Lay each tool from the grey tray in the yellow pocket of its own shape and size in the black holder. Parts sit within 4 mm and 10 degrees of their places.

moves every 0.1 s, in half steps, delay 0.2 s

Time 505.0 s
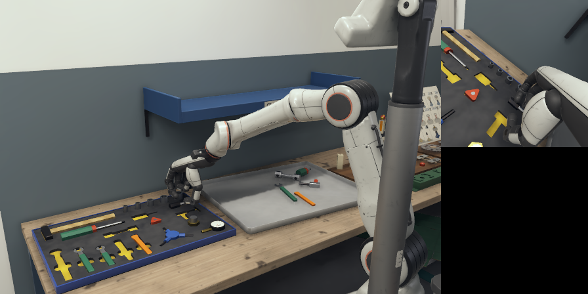C517 R468641562485599493426494567016t524540655i524593657m509562605r486557594l470555584e572543478

R601498548502488496500
R601500548503490495500
R601502548503490495500
R601502548502490496500
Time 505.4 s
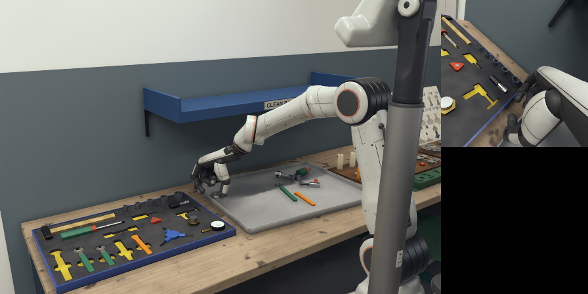C517 R490640573487599493421494561016t524540655i524593657m509562605r486557594l470555584e579542479

R601500548502490496500
R603500549502488496500
R601500548502488496500
R603502549503490495500
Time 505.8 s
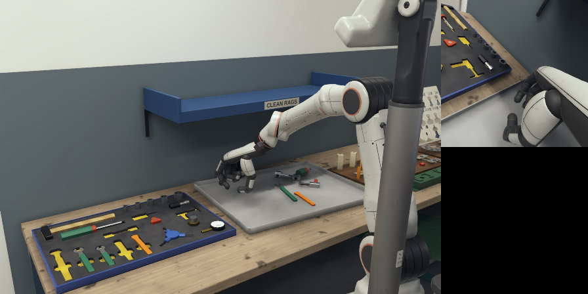C517 R512641584489599495416494555016t524540655i524593657m509562605r486557594l470555584e584543483

R601502548503490495500
R601502548502490496500
R604502548502490496500
R602500547502490496500
